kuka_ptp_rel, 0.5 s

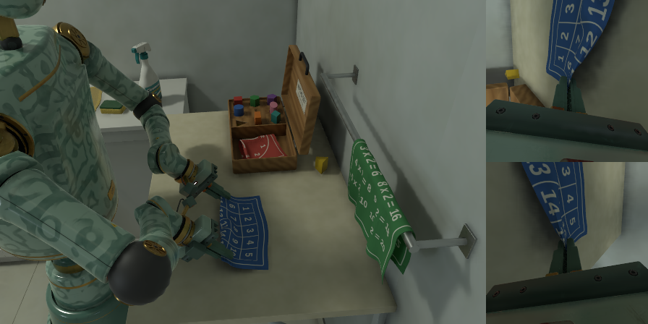R joints 73 33 -120 120 34 -96 53, 421 -137 35, 71 0 -70, 70 0 71, 3. L joints 35 27 -77 114 23 -101 20, 426 75 35, 72 -1 -70, -70 1 -72, 3. Torso joints 399. Base. Camera 437 -788 805, 4 80 -60, 100 -8 -4

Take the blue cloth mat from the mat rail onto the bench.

R: PTP_REL {A1 -4.23, A2 -1.20, A3 -2.13, A4 -0.70, A5 -5.55, A6 -5.79, A7 5.81}
R: GRIP(0.0)
L: PTP_REL {A1 -2.42, A2 0.50, A3 -3.39, A4 -0.72, A5 -8.70, A6 1.98, A7 3.30}
L: GRIP(5.9)
